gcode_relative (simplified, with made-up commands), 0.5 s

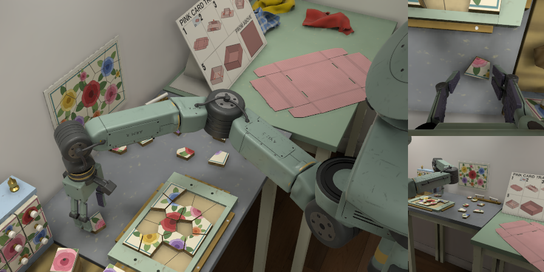R 783 164 41, 0 0 -100, -7 100 0, 67. Base. Camera 176 680 976, 36 -65 -67, -88 -48 -1

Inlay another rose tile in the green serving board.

G91 G1 X-0.5 Y0.7 Z-14.6 A0.0 B0.0 C0.5 S67.1
